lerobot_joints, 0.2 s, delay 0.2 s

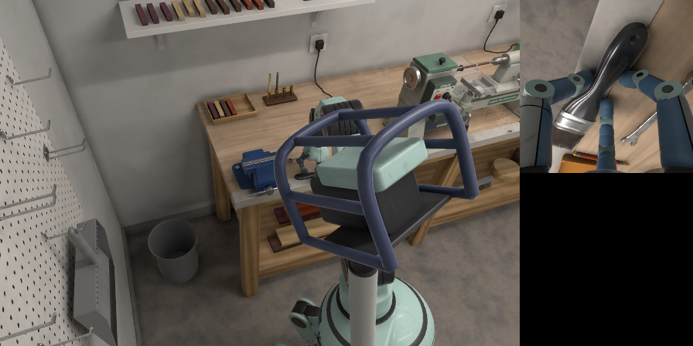R joints 58 26 102 13 46 -16, 249 -415 835, 0 0 -100, 64 -77 0, 35, tips 0 -26 147, 21 13 147, -21 13 147. Torso joints 158. Camera -23 635 1935, 29 -63 -72, -90 -44 1
{"j1.pos": 57.6, "j2.pos": 25.8, "j3.pos": 102.4, "j4.pos": 13.5, "j5.pos": 46.4, "j6.pos": -16.4, "grip.pos": 25, "thumb_x.pos": 0.0, "thumb_y.pos": -26.4, "thumb_z.pos": 147.3, "index_x.pos": 21.3, "index_y.pos": 13.1, "index_z.pos": 147.2, "middle_x.pos": -21.5, "middle_y.pos": 13.0, "middle_z.pos": 146.5, "t1.pos": 157.9}

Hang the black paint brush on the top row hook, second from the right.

{"j1.pos": 57.6, "j2.pos": 25.9, "j3.pos": 102.4, "j4.pos": 13.4, "j5.pos": 46.3, "j6.pos": -16.4, "grip.pos": 10, "thumb_x.pos": 0.0, "thumb_y.pos": -25.8, "thumb_z.pos": 146.9, "index_x.pos": 14.9, "index_y.pos": 8.3, "index_z.pos": 146.6, "middle_x.pos": -15.3, "middle_y.pos": 8.6, "middle_z.pos": 146.7, "t1.pos": 157.9}
